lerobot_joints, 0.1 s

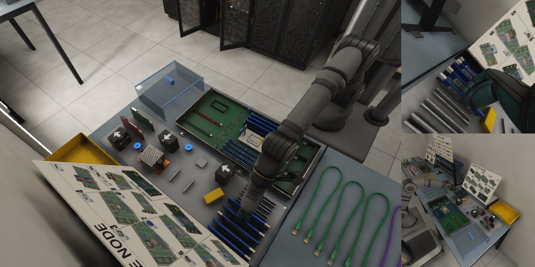R joints 10 26 4 87 5 28 -9, 615 -37 34, 4 0 -100, 100 -1 4, 9, tips 13 28 105, 18 51 106, 4 49 104. Torso joints 368. Base. Camera 824 6 684, -42 -40 -81, -63 77 -5
{"j1.pos": 9.7, "j2.pos": 26.1, "j3.pos": 4.2, "j4.pos": 86.6, "j5.pos": 4.5, "j6.pos": 28.4, "j7.pos": -9.4, "grip.pos": 11, "thumb_x.pos": 12.6, "thumb_y.pos": 28.4, "thumb_z.pos": 104.9, "index_x.pos": 18.0, "index_y.pos": 50.6, "index_z.pos": 105.6, "middle_x.pos": 3.5, "middle_y.pos": 49.3, "middle_z.pos": 104.4, "t1.pos": 367.6, "forward.pos": 0.0, "left.pos": 0.0, "turn_left.pos": 0.0}

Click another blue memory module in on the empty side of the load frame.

{"j1.pos": 9.7, "j2.pos": 26.5, "j3.pos": 4.2, "j4.pos": 86.5, "j5.pos": 4.5, "j6.pos": 28.6, "j7.pos": -9.4, "grip.pos": 3, "thumb_x.pos": 12.6, "thumb_y.pos": 33.4, "thumb_z.pos": 104.9, "index_x.pos": 18.0, "index_y.pos": 45.6, "index_z.pos": 105.6, "middle_x.pos": 3.5, "middle_y.pos": 47.3, "middle_z.pos": 105.4, "t1.pos": 367.4, "forward.pos": 0.0, "left.pos": 0.1, "turn_left.pos": 0.0}
